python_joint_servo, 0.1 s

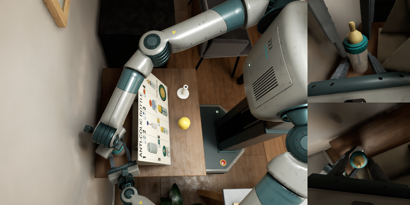R joints 76 -13 -95 52 -101 80 98, 633 180 128, 0 0 -100, -52 -85 0, 72. L joints 41 47 -69 81 -52 34 -85, 636 176 56, 30 -82 -50, -94 -34 0, 61. Torso joints 843. Base. Camera 501 321 1068, -4 -35 -94, -100 1 4
right.servo_j([1.318, -0.224, -1.657, 0.912, -1.758, 1.397, 1.716])
right.gripper.move(0.072)
left.servo_j([0.709, 0.817, -1.209, 1.411, -0.909, 0.586, -1.475])
left.gripper.move(0.061)
torso.move(0.843)
base.move(0.000, 0.000, 0.000)

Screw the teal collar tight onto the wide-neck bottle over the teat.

right.servo_j([1.330, -0.227, -1.681, 0.908, -1.732, 1.380, 1.105])
left.servo_j([0.708, 0.816, -1.209, 1.409, -0.909, 0.587, -1.477])
left.gripper.move(0.055)
